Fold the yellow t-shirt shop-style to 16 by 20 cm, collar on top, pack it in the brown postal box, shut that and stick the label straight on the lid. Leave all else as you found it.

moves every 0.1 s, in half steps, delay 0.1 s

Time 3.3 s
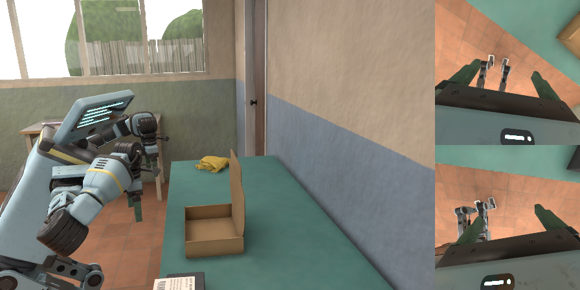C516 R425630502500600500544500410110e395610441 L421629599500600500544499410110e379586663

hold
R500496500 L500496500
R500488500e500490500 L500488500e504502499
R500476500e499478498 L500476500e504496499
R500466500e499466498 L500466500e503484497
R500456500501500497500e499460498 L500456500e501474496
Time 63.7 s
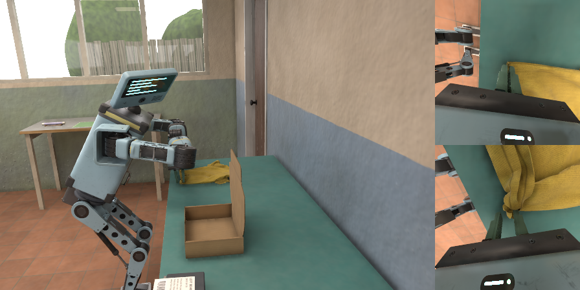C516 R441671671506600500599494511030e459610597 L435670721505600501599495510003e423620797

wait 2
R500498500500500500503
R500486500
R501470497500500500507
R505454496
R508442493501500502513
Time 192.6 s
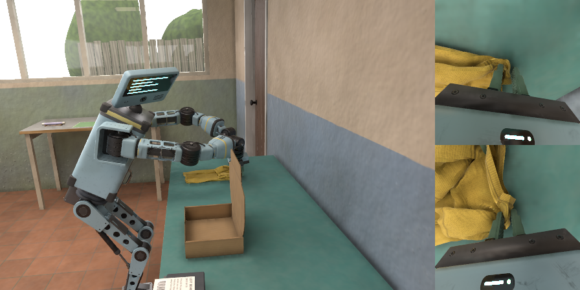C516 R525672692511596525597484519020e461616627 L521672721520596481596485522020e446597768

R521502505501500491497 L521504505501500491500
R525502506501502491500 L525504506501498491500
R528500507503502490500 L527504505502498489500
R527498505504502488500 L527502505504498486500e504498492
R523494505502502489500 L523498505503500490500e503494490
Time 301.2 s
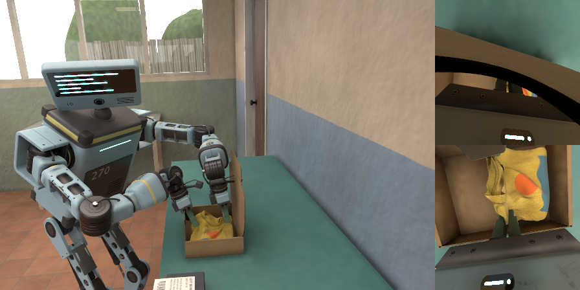C516 R473662536539592495517487402006e402619480 L503662542519598497518494402006e480594618

R497526527503500501500 L497526527
R498524524 L498522524503500501500
R497520522503500501500 L497520520
R498514518 L498516518503500501500
R498510511 L498512513
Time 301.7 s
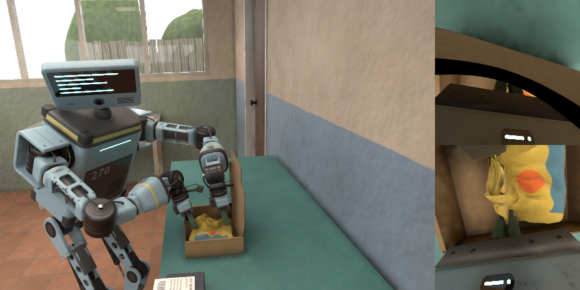C516 R472668543538592497517489402006e403623484 L502668548518598499517496402006e481596623

R498506507 L498506507
hold
hold
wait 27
R501506502 L501506504
R501510504 L500510506
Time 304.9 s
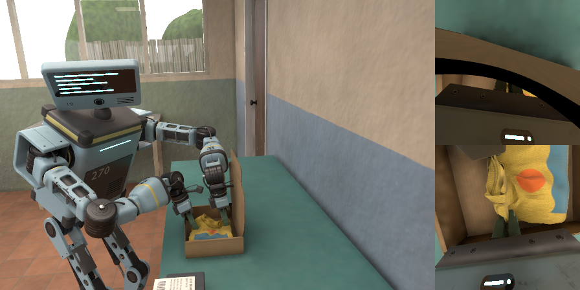C516 R472669543539592497517490402006e403624485 L502668549518598499517496402006e481596623

R500510506 L500512506
R500508506500500500510 L500510506500500500510
R498508507 L499508509
R499504509500500500514 L500504511501500502514
R498500511 L500500511
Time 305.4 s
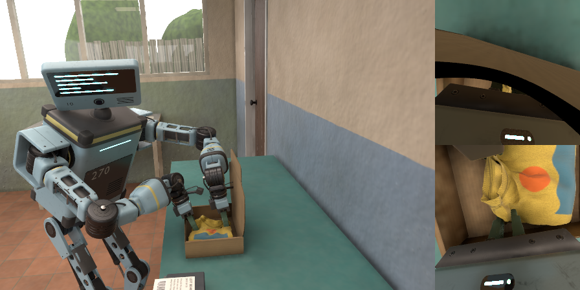C516 R472671546539592497518489402028e403625487 L502671551517598499517496402028e482598626

R498500513500500500512 L498500511500500500512
R498500513 L498500513
R500500513500500500510 L498500513500500500510
R500500513 L500502513
R500500511 L500502511
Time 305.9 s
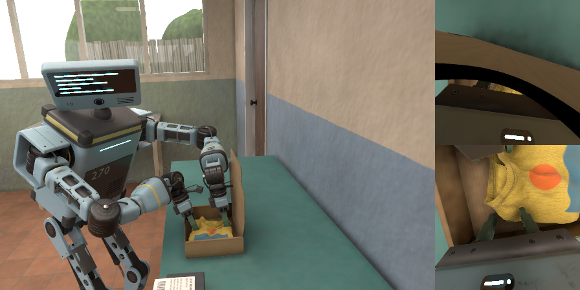C516 R472671549539592497518489402050e404625489 L502671554517599499517496402050e482597628

R498500507 L498500507
hold
hold
hold
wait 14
R500490500 L500498500
